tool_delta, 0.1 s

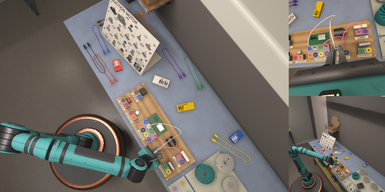R 59 1120 -39, 46 82 36, 61 1 -79, 11. Base. Camera 1268, -1 97 23, 100 1 0

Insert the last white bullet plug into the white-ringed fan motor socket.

R458498533494506507489 B500500500
